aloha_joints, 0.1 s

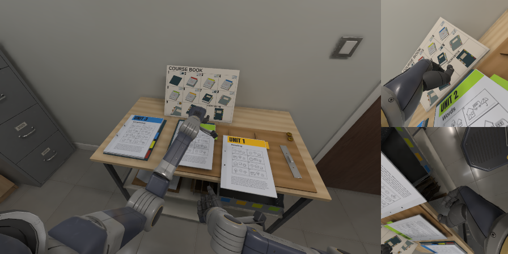R joints 37 36 -110 120 0 -87 -118, 387 -5 29, 90 33 -27, -25 -10 -96, 26, tips 15 26 124, 21 67 126, 4 67 125, -12 68 121, -28 70 109. L joints -9 42 -7 59 -19 -31 12, 759 86 79, 59 9 -80, -80 21 -56, 0, tips 52 -71 101, 21 -68 126, 4 -67 125, -12 -66 122, -27 -68 110. Torso joints 527. Base. Camera 116 15 596, 73 14 -66, 19 -98 0
[-0.162, 0.735, -0.118, 1.024, -0.330, -0.532, 0.215, 0.00, 0.052, -0.071, 0.101, 0.021, -0.068, 0.126, 0.004, -0.067, 0.125, -0.012, -0.066, 0.122, -0.027, -0.068, 0.110, 0.654, 0.630, -1.925, 2.103, 0.008, -1.522, -2.055, 0.27, 0.015, 0.026, 0.124, 0.021, 0.067, 0.126, 0.004, 0.067, 0.125, -0.012, 0.068, 0.121, -0.028, 0.070, 0.109, 0.527, 0.000, 0.000, 0.000]

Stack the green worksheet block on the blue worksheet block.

[-0.199, 0.775, -0.002, 0.868, -0.483, -0.433, 0.450, 0.00, 0.054, -0.070, 0.099, 0.021, -0.068, 0.126, 0.004, -0.067, 0.125, -0.012, -0.066, 0.122, -0.027, -0.067, 0.109, 0.596, 0.609, -1.887, 2.079, -0.009, -1.530, -2.056, 0.28, 0.015, 0.026, 0.125, 0.021, 0.068, 0.126, 0.004, 0.068, 0.124, -0.012, 0.068, 0.121, -0.028, 0.069, 0.109, 0.527, 0.000, 0.000, 0.000]
